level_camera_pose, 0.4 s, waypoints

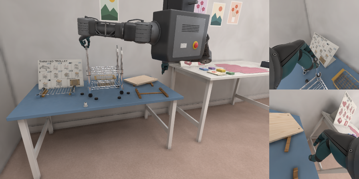R 300 360 1521, -5 100 4, 39 -2 92, 25, tips 15 19 124, 15 75 126, 6 44 74, -10 40 66. L -433 109 1402, 0 90 44, 100 0 1, 9, tips 15 -29 125, 16 -60 126, 7 -45 63, -10 -44 55. Base. Camera 529, 1 34 94, 100 -2 0
R575590630495600504539498592025t500500500i500500500m500500500r500500500 L392527600500590544600500501009t500500500i500500500m500500500r500500500 B500500500

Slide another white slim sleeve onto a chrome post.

Rm500500499r500500499 L392533600500590544600500501000t501487497i502513496r500501501 B500501500
